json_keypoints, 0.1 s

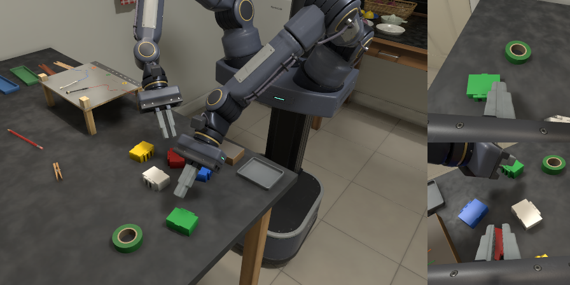R 587 -68 95, 37 62 -69, 85 -53 -1, 10. L 714 72 67, 78 2 -62, 2 -100 -1, 0. Camera 1122 426 603, -67 -44 -59, -57 82 2
{"right": {"points": [542.1, -142.6, 177.0, 574.2, -60.0, 94.7, 599.9, -75.9, 94.3]}, "left": {"points": [620.2, 69.8, 141.5, 714.5, 62.0, 67.0, 714.2, 82.0, 67.1]}}

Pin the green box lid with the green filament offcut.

{"right": {"points": [501.3, -124.3, 181.7, 545.0, -49.7, 97.1, 567.7, -69.5, 96.7]}, "left": {"points": [623.4, 85.6, 134.0, 720.7, 85.0, 63.1, 718.8, 104.9, 63.2]}}
